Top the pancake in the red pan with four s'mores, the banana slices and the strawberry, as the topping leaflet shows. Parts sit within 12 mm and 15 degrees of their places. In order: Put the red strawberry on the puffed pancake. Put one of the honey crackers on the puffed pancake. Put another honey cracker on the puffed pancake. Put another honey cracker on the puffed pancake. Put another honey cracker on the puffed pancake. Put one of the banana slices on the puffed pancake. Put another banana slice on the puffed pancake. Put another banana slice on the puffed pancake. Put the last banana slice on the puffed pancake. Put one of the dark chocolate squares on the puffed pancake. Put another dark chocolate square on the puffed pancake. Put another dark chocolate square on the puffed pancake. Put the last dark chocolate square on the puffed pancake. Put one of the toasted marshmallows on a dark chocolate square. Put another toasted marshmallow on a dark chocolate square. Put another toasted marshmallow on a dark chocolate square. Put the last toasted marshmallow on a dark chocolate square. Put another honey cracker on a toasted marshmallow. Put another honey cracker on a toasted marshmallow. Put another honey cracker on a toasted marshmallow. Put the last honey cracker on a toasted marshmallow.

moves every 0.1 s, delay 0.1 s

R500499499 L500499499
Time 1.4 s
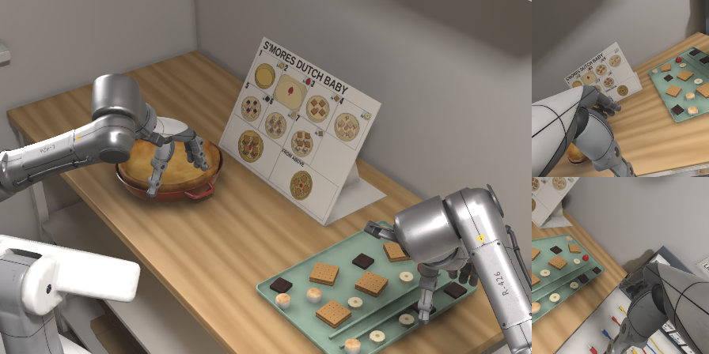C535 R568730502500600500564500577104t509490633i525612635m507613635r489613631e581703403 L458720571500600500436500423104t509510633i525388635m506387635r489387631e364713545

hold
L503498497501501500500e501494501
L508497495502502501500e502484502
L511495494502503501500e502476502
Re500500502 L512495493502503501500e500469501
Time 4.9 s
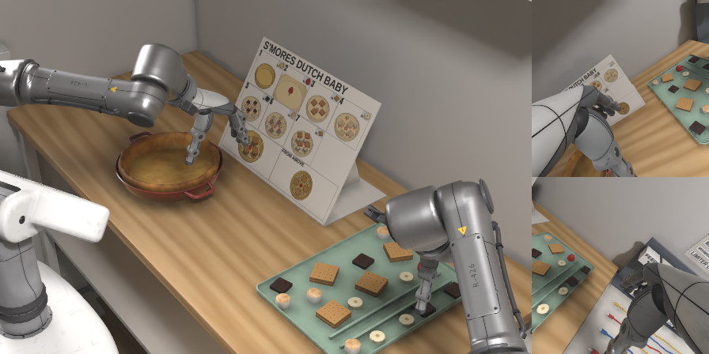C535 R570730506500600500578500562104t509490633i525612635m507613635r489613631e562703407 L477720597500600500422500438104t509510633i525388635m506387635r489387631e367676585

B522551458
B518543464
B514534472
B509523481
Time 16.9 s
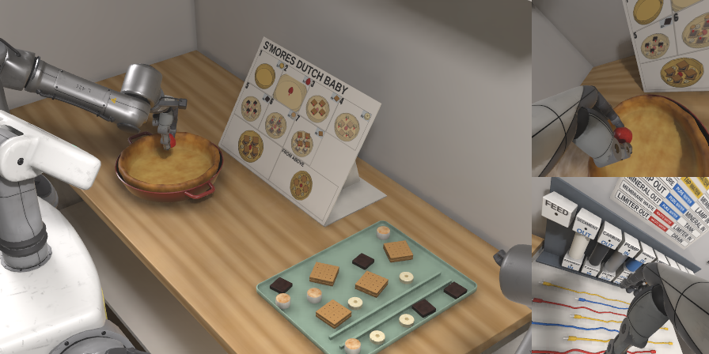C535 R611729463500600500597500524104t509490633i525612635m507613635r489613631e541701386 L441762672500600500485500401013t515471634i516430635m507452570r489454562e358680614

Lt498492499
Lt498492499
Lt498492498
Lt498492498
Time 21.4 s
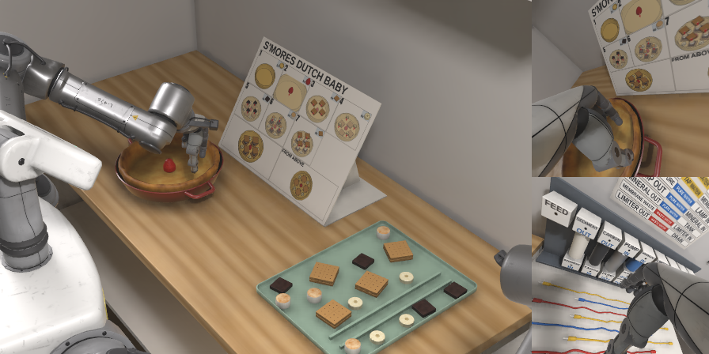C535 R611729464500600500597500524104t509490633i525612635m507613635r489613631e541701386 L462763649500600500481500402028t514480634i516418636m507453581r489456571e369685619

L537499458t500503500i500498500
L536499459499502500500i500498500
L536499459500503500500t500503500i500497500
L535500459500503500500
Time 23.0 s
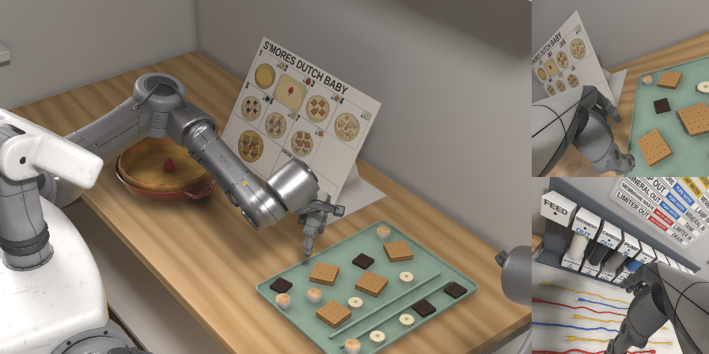C535 R611729463500600500597500524104t509490633i525612635m507613635r489613631e540699385 L526769580499600500468500405038t512487634i516412636m507453581r489456571e447706610

L507520491
L501512497
hold
hold
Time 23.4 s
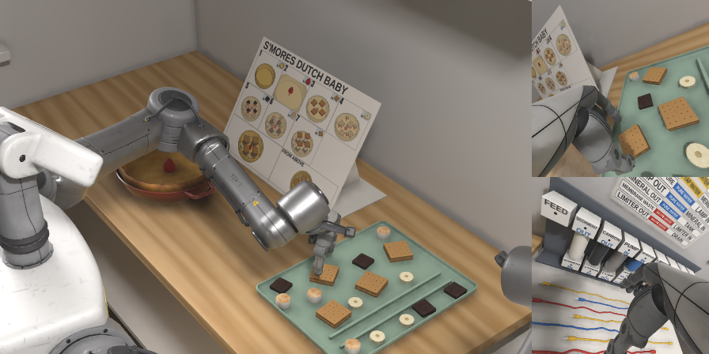C535 R611729463500600500597500524104t509490633i525612635m507613635r489613631e540700385 L528775577499600500468500405038t512487634i516412636m507453581r489456571e450710608

hold
hold
L499500501
L499501501
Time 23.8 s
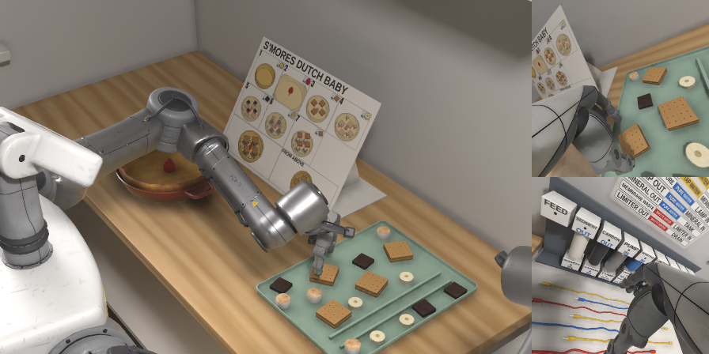C535 R611729463500600500597500524104t509490633i525612635m507613635r489613631e540700385 L528775577500600500468500405038t512487634i516412636m507453581r489456571e450710608

L498505501
L498511501
L498515500
L498515500
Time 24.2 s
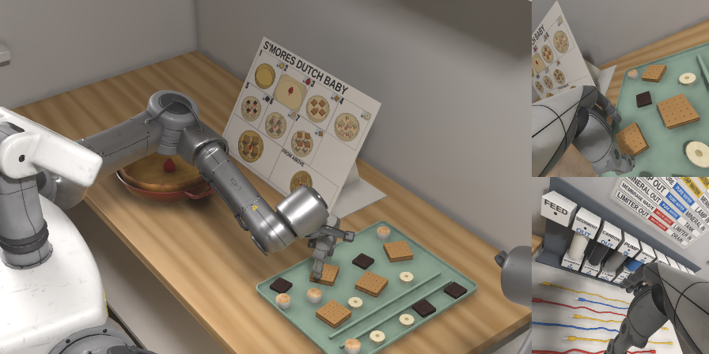C535 R611729463500600500597500524104t509490633i525612635m507613635r489613631e540700385 L528779578500600500468500405038t512487634i516412636m507453581r489456571e450713608

L499511500
L499507501
L498503501
hold
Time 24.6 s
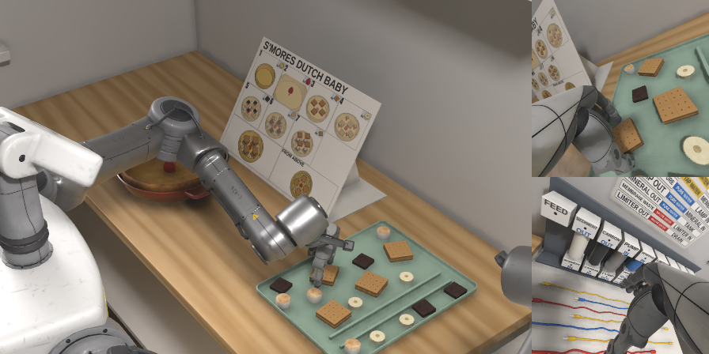C535 R611729463500600500597500524104t509490633i525612635m507613635r489613631e540700385 L528783578500600500468500405038t512487634i516412636m507453581r489456571e450715607

hold
L499499500i500501500
Lt501496500i500505500
Lt501493500i500508500
Lt502490500i500505499
Li500505499
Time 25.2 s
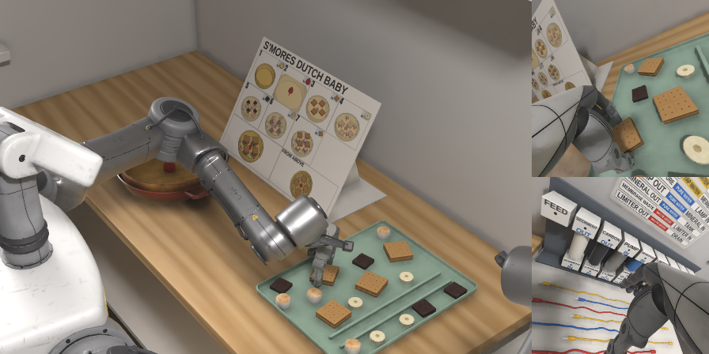C535 R611729463500600500597500524104t509490633i525612635m507613635r489613631e540700385 L528783578500600500468500405032t513483634i516417636m507453581r489456571e450716607

Lt499501500m500500499
Lt499499499i500510499m500500496r500500497
Lt500497499i501509499
Lt500493499m500500497r500500497
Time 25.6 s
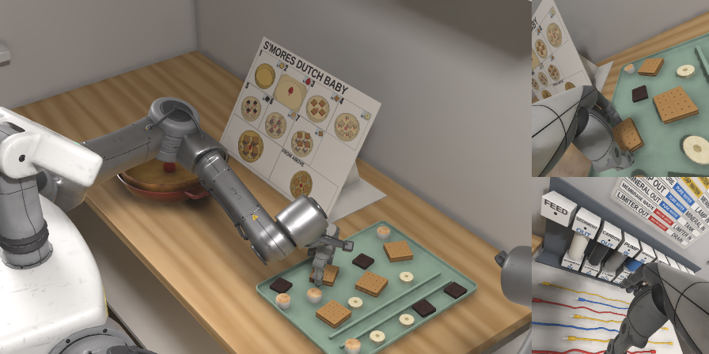C535 R611729463500600500597500524104t509490633i525612635m507613635r489613631e540700385 L528783578500600500468500405030t513483634i516420635m507452579r489456571e450716607

L499498500t501491499m500500497r500500497
L499497500t500491499m500500497r500500497
L498494500t500492499m500500497r500500497
L498491501t500493499m500500497r500499497
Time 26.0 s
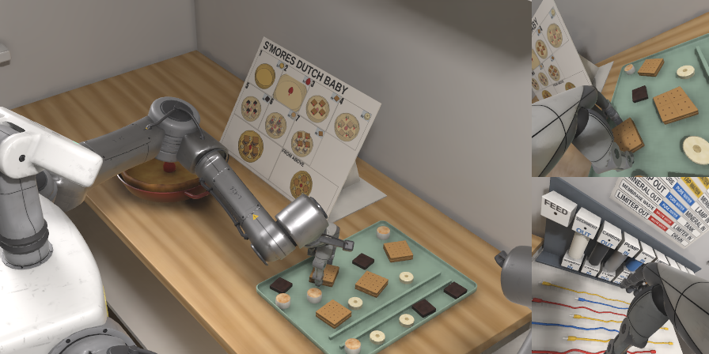C535 R611729463500600500597500524104t509490633i525612635m507613635r489613631e540700385 L528782577500600500468500405030t513482634i517420635m507452574r489456566e450715607

L499489501
L499487500t500493499m500500497r500499498
L499486500e502491500
L499487500e502491500
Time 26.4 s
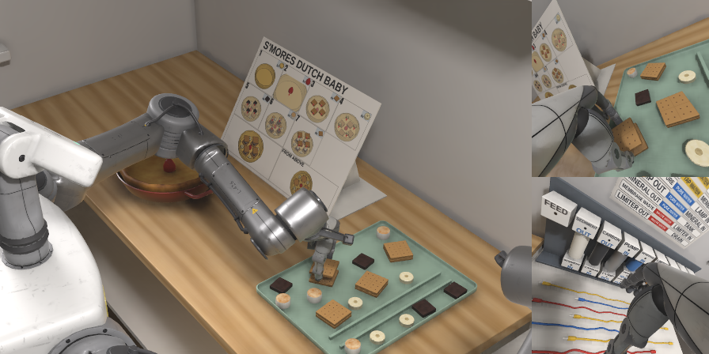C535 R611729463500600500597500524104t509490633i525612635m507613635r489613631e540700385 L528778578500600500468500405030t513482634i517420635m507452571r489455563e450713608

L499492500e501495500
L498497500
hold
hold
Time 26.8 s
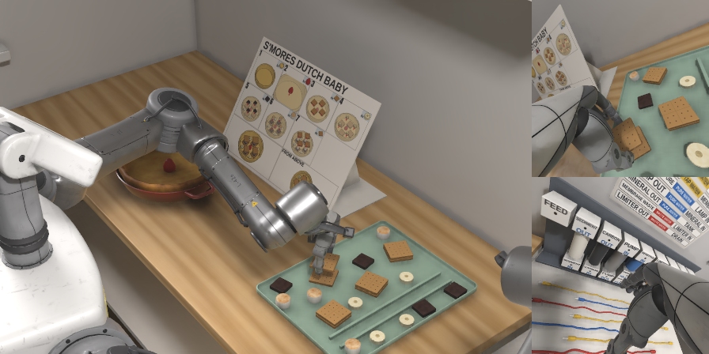C535 R611729463500600500597500524104t509490633i525612635m507613635r489613631e540700385 L528775577500600500468500405030t513482634i517420635m507452570r489455562e450711608

hold
hold
L499499501
L499499502
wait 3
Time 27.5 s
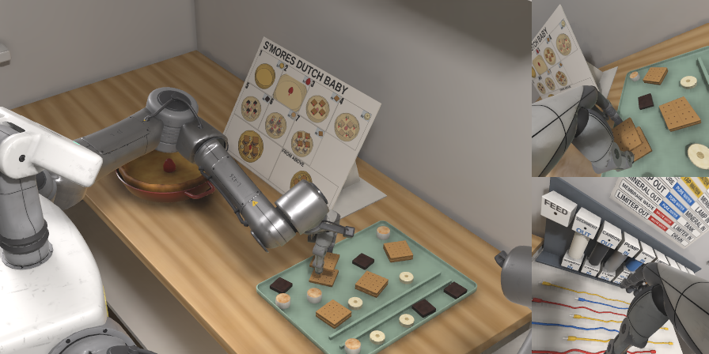C535 R611729463500600500597500524104t509490633i525612635m507613635r489613631e540700385 L528775578500600500468500405030t513482634i517420635m507452570r489455562e450710608

L498490501
L496480503
L488474515500499500500
L478475528500498500500
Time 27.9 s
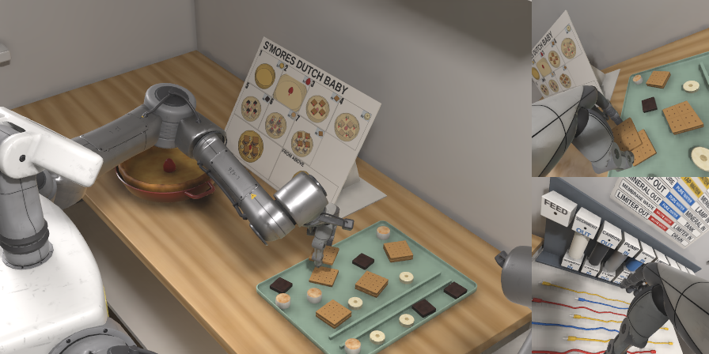C535 R611729463499600500597500524104t509490633i525612635m507613635r489613631e540700385 L527769579500600500468500405030t513482634i517420635m507452570r489455562e449708609

L471481538500494500500e468484519
L468489543500490500500e467486518
L468495544500488500500
L468498544500487501500
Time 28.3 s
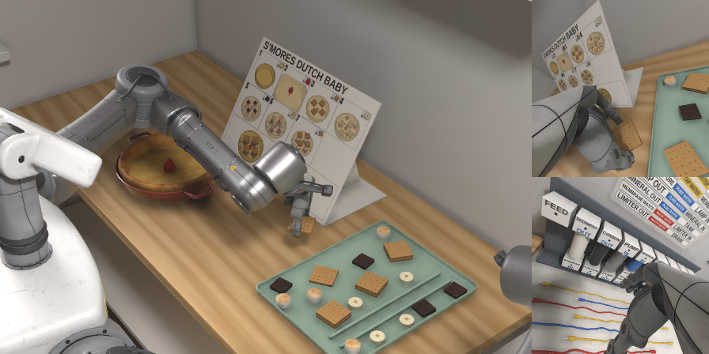C535 R611729463500600500597500524104t509490633i525612635m507613635r489613631e540700385 L515763595501600500478500402030t513482634i517420635m507452570r489455562e435702616

L467499544500486501500
L467499544500486500500
L467500544500486500500e468493509
L467500544500486500500e471492506
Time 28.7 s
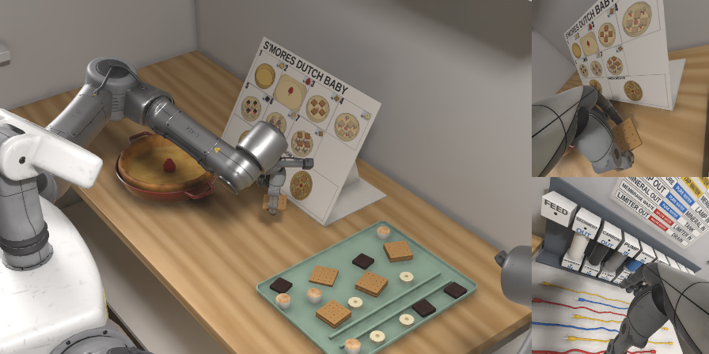C535 R611729463500600500597500524104t509490633i525612635m507613635r489613631e540700385 L501763614500600500498500400030t513482634i517420635m507452570r489455562e420700622

L468499544501486500500e473493505
L467499544501486501500e474495504
L467499544500486500500e474495503
L468500543500487500500e476497502
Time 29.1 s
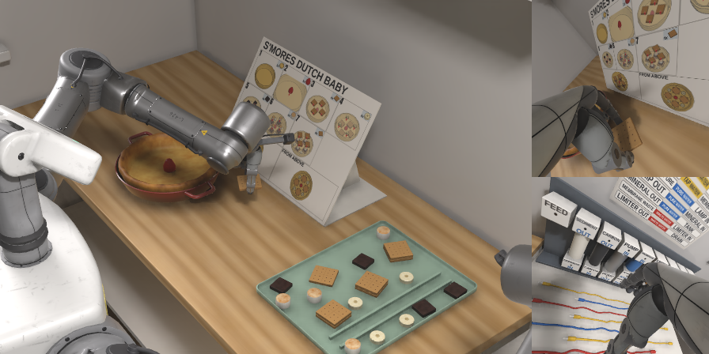C535 R611729463500600500597500524104t509490633i525612635m507613635r489613631e540699385 L487763633500600500519500402030t513482634i517420635m507452570r489455562e406696624

L468499543501487500500e479496501
L468498544501486500500e483494500
L467499544500486500500
L467499543500486500500
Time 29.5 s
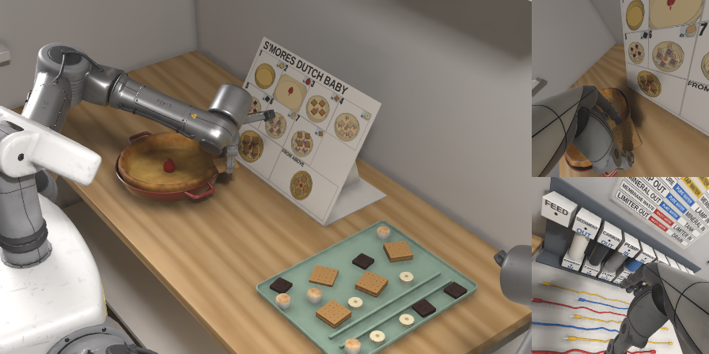C535 R611729463500600500597500524104t509490633i525612635m507613635r489613631e540700385 L473763652500600500538499408030t513482634i517420635m507452570r489455562e396694624

L467501543501486500500
L468504543501487500500
L469509541501489501500
L472513537501492500500
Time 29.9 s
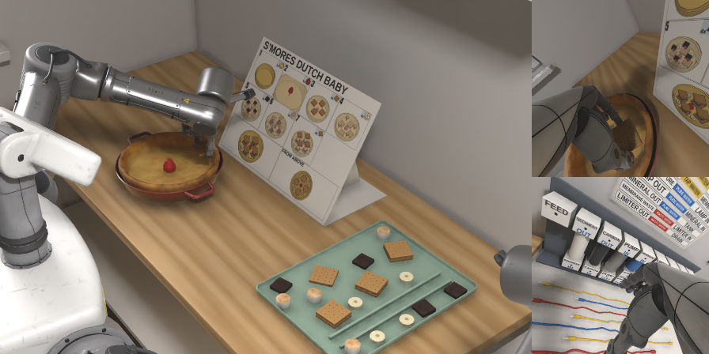C535 R611729463500600500597500524104t509490633i525612635m507613635r489613631e540700385 L460764670500600499556499417030t513482634i517420635m507452570r489455562e389693624

L478520528501496500500
L486525518e504510501
L493526508e506510501
L498522502
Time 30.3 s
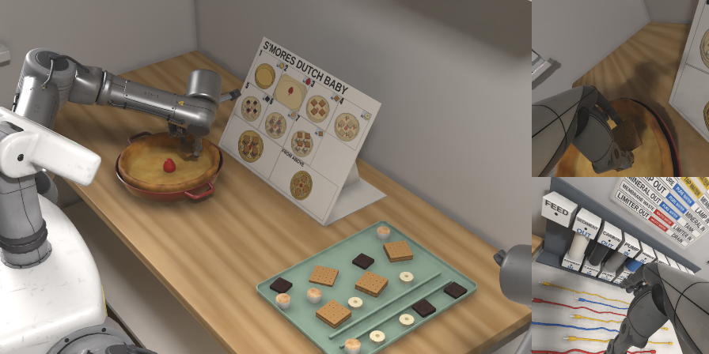C535 R611729463500600500597500524104t509490633i525612635m507613635r489613631e540700385 L451774681500600499560499420030t513482634i517420635m507452570r489455562e388696624

L500516499
L500511498t501494500i500505500r500499500
Lt500498500i500502500r500499500
Lt500501500i500500499r500501500
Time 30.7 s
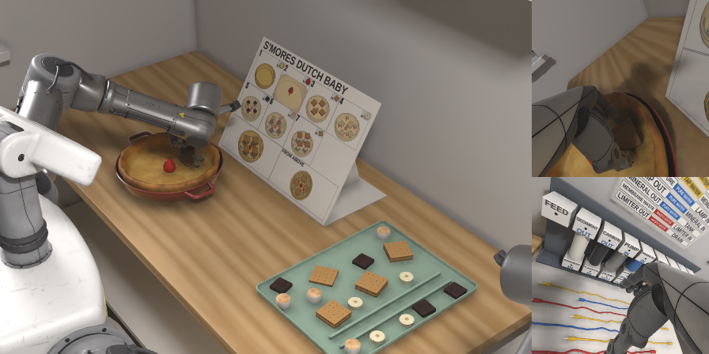C535 R611729463500600500597500524104t509490633i525612635m507613635r489613631e540700385 L451780682500600500560500420030t513482634i516420635m507452570r489454562e389700624

Li500499500r500501500
Lt500501500
L499499499t500501500i500499500
Lt499503500i500497500
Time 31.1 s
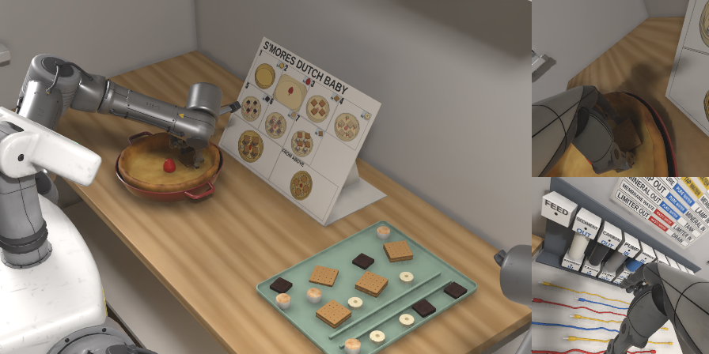C535 R611729463500600500597500524104t509490633i525612635m507613635r489613631e540700385 L451780682500600500560500420032t513484634i516418635m507452570r489455562e389700624

hold
hold
Lt500499500
Lt500499500
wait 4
L500499498
hold
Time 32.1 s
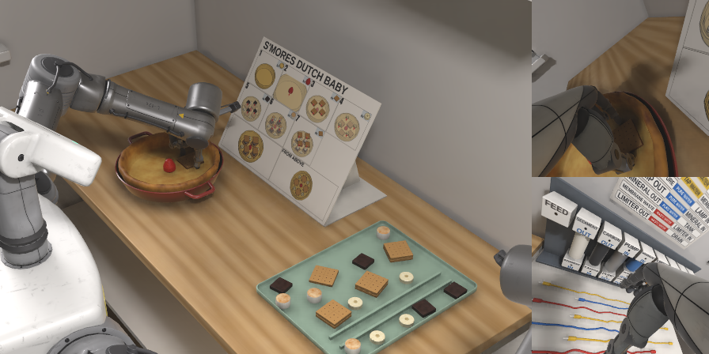C535 R611729463500600500597500524104t509490633i525612635m507613635r489613631e540700385 L451780682500600500560500420035t513485634i516416635m507452570r489455562e389700624

hold
hold
L499490499
L500479498i501500500
L506467492i500498500m500501504r500501503
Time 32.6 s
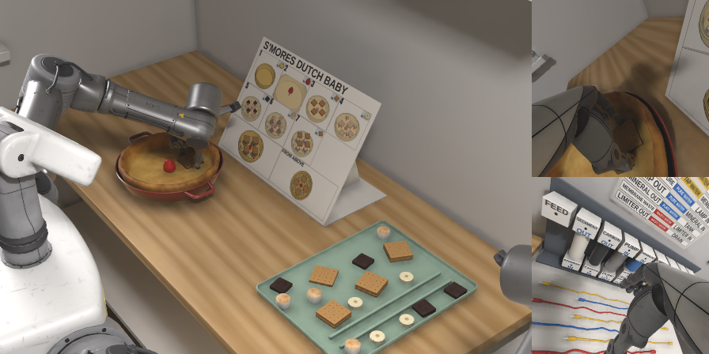C535 R611729463500600500597500524104t509490633i525612635m507613635r489613631e540700385 L451779681500600500560500420035t513485634i516415635m507452570r489455562e389699624

L513461484m500500506r500501506
L522468473500503500500m500500507r500501506
L530479464500507500500i500499500m500500506r500500505e513493500
L534489460499511501500i500499500r500500503
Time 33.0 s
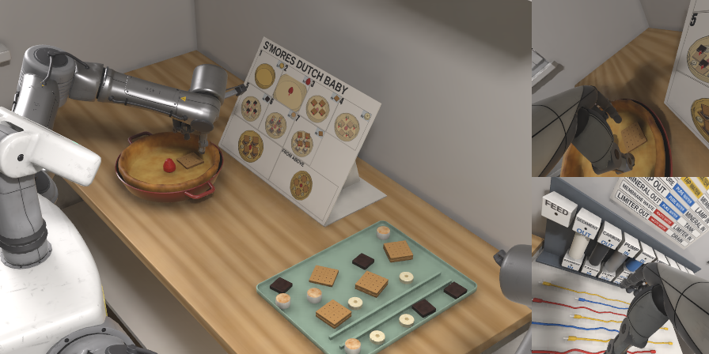C535 R611729463500600500597500524104t509490633i525612635m507613635r489613631e540700385 L457765675501600501558500419036t513485634i516414635m507453576r489456568e389694624

L535494459499513501500m500500502r500500502
L535498458500515500500m500500501
L535499458500515500500t500501500i500499500
L535499459499515500500
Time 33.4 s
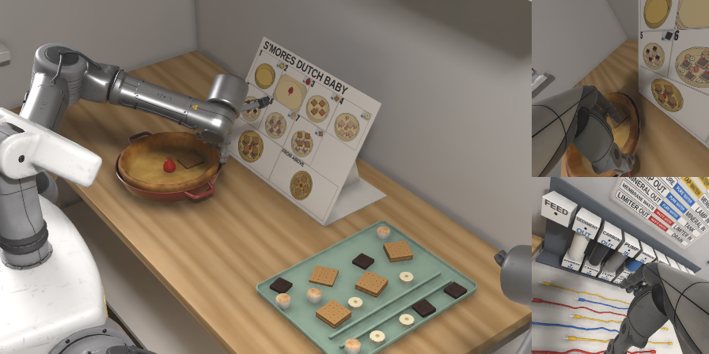C535 R611729463500600500597500524104t509490633i525612635m507613635r489613631e541700385 L472763658500600501542501409036t513485634i516413635m507453580r489457571e395694624

L535499459499515500500e526505499
L534500459499515500500e527503498
L534499459500515499500
L534500458500515499500
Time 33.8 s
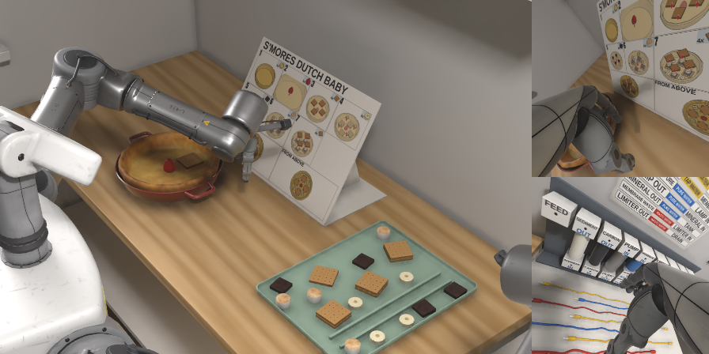C535 R611729463500600500597500524104t509490633i525612635m507613635r489613631e540700385 L488762641500600500521500402037t513486634i516412635m507453580r489457571e405696624

L535499459499515500500
L534499459499515500500e532506494
L534499459499515499500t500501500i500499500e532504493
L534499459500515499500e533505492
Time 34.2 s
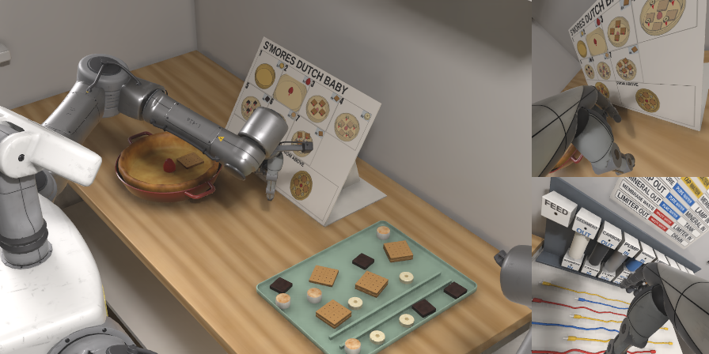C535 R611729463500600500597500524104t509490633i525612635m507613635r489613631e540699385 L503763624499600500499500400037t513486634i516412635m507453580r489457571e417699622

L534500460500514500500e536507490
L535499460500514500500e536507487
L535498460499515499500e534505487
L533499459499515499500e534505485
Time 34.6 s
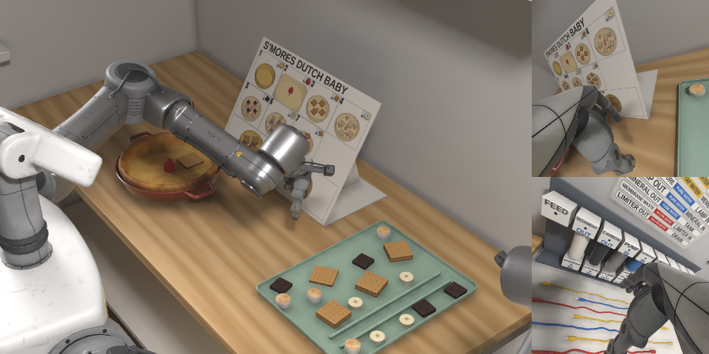C535 R611729463500600500597500524104t509490633i525612635m507613635r489613631e540700385 L519763607499600500478500402038t512487634i516411635m507453580r489457571e431701618

L533500459500515499500e533505483
L534501460500515499500e534506481
L534503460500515499500e532507480
L533506460499512499500e534508477
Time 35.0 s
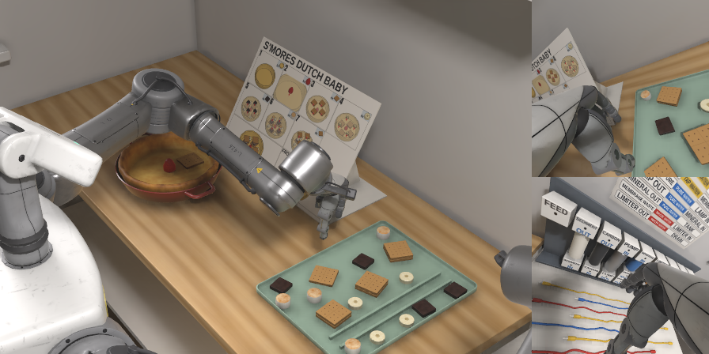C535 R611729463500600500597500524104t509490633i525612635m507613635r489613631e540700385 L534763589499600500457500410039t512487634i516411635m507453580r489457571e445702611

L532511462499509499500e533511475
L526517468500506499500e528515476
L520521476e522516479
L510520487
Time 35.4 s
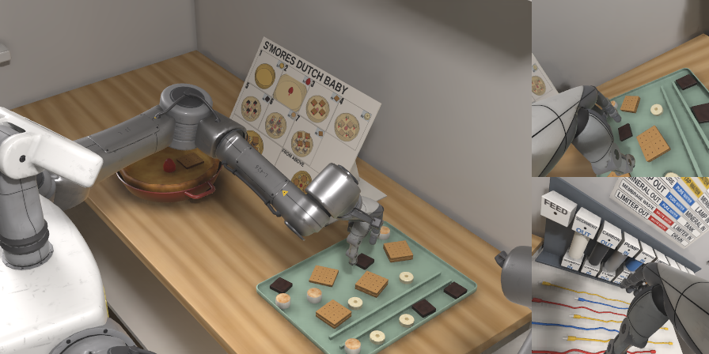C535 R611729463500600500597500524104t509490633i525612635m507613635r489613631e540700385 L548768573499600500444500417039t512487634i516411635m507453580r489457571e459706601

L503516495
L500509499
hold
hold
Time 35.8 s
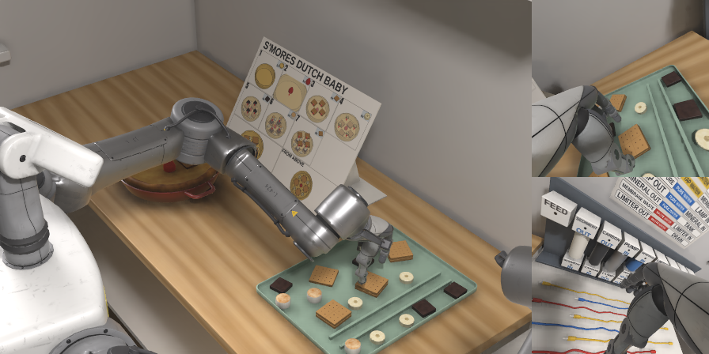C535 R611729463500600500597500524104t509490633i525612635m507613635r489613631e540700385 L552775569500600500444500417039t512487634i516411635m507453580r489457571e462711598

hold
L498499501
hold
L497499502
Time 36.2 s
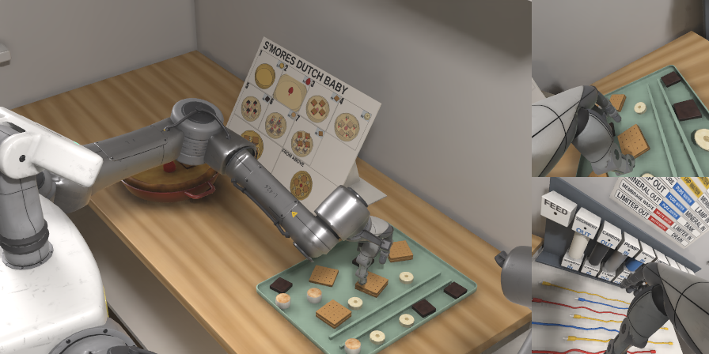C535 R611729463500600500597500524104t509490633i525612635m507613635r489613631e540700385 L552775569500600500444500417039t512487634i516411635m507453580r489457571e462711598

hold
hold
L499499501
hold
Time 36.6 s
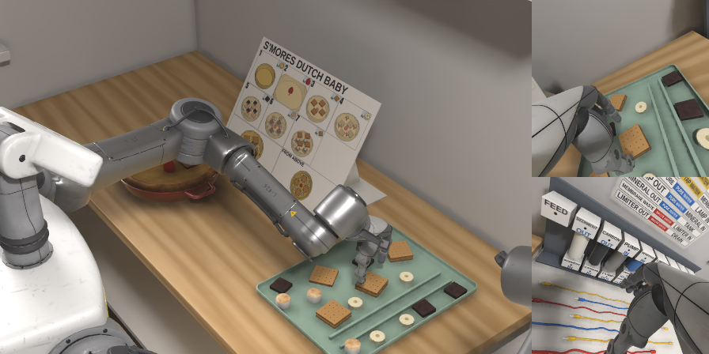C535 R611729463500600500597500524104t509490633i525612635m507613635r489613631e540700385 L551775570500600500444500417039t512487634i516411635m507453580r489457571e462711598

L498500501
L498505500
L498510500
L499514501
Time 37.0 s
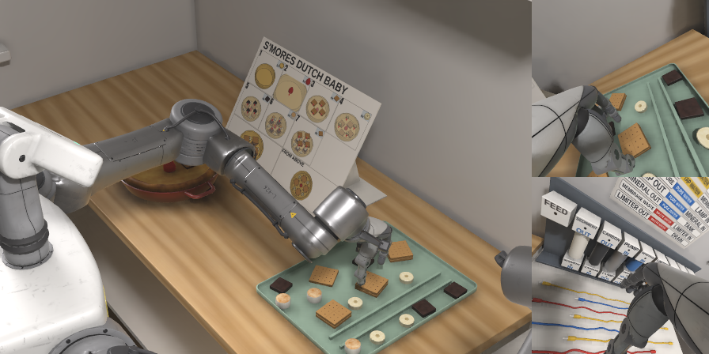C535 R611729463500600500597500524104t509490633i525612635m507613635r489613631e540700385 L551776570500600500444500417039t512487634i516411635m507453580r489457571e462712598

L499515501
L499512500
L498507500
L498503500
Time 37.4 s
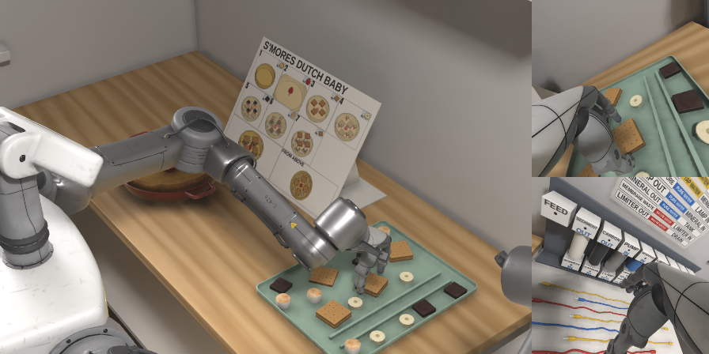C535 R611729463500600500597500524104t509490633i525612635m507613635r489613631e540700385 L551782570500600500444500417039t512487634i516411635m507453580r489457571e462715597

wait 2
Li500502500
Lt501497500i500505500
Lt501494500i500508500
Lt502491500i500505500
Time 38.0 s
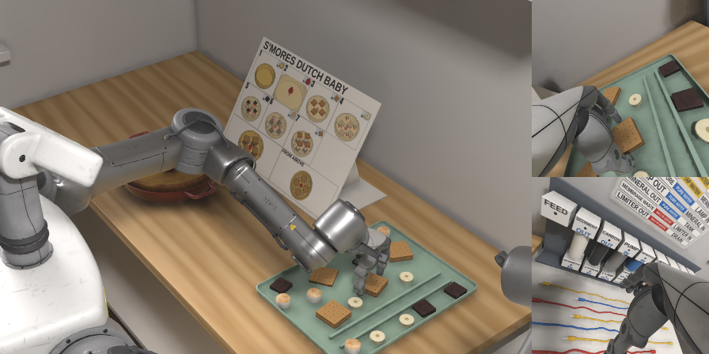C535 R611729463500600500597500524104t509490633i525612635m507613635r489613631e540700385 L551783570500600500444500417037t513486634i516414635m507453580r489457571e462716597

Lt501492500i500505500
Lt499503500i500502500
Lt499500500i500507499m500500499r500500499
Lt500497500i501508499m500500496r500500497
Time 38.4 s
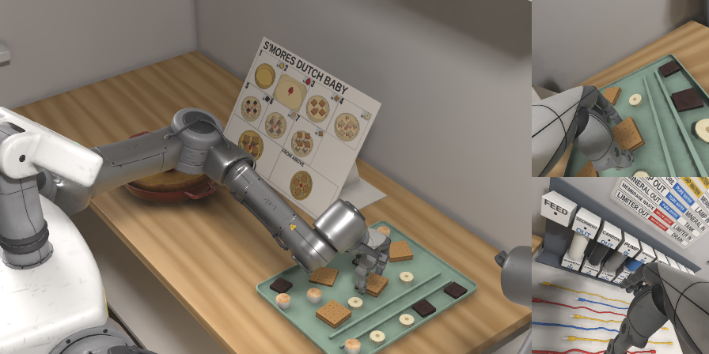C535 R611729463500600500597500524104t509490633i525612635m507613635r489613631e540700385 L551783570500600500444500417030t513482634i516418635m507453580r489457571e462716597

Lt501492499i501507499
L499498500t501491499m500500497r500500497
L499497500t500492499i500507499m500500497r500500497
L499494500t500493499m500500497r500500497
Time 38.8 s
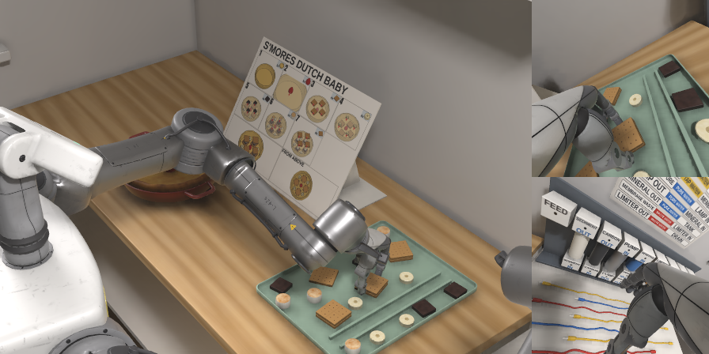C535 R611729463500600500597500524104t509490633i525612635m507613635r489613631e540700385 L551783570500600500444500417029t513482634i517420635m507453576r489456568e462716597

L498491501t500493499m500500497r500500497
L498488500t500493499m500500497r500499497e502491500
L499487500
L499486500t500493499m500499498r500499498
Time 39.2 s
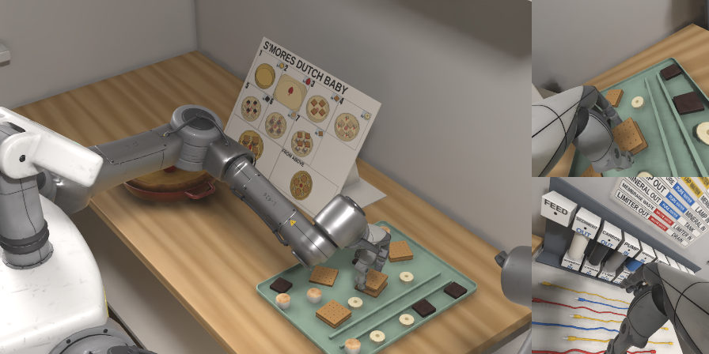C535 R611729463500600500597500524104t509490633i525612635m507613635r489613631e540700385 L551779570500600500444500417029t513482634i516420635m507453571r489456563e462713598

L499487500
L499491501t500493499r500499499
L498496501t500492499
Lt500492499
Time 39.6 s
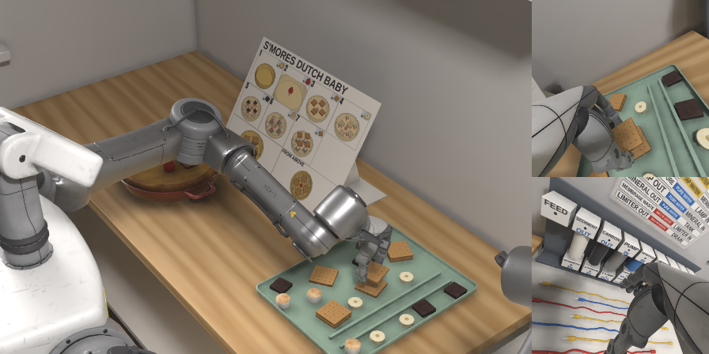C535 R611729463500600500597500524104t509490633i525612635m507613635r489613631e540700385 L551775570500600500444500417030t513482634i516420635m507452570r489455562e462711598

Lt500493499
Lt500493499
Lt500493499
L499499500t500493499
Lt500493499
L499499500t500493499
L499500500t499493499
Lt499493499
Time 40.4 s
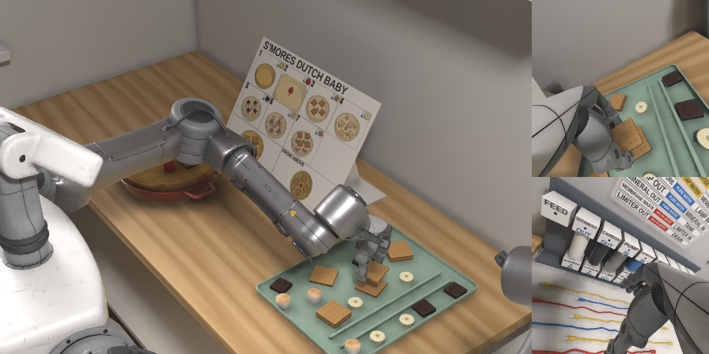C535 R611729463500600500597500524104t509490633i525612635m507613635r489613631e540700385 L551775570500600500444500417030t513482634i516420635m507452570r489454562e462711598

Lt499492499
L498494500t499492499
L498485501t499492499
L491476507t499493499
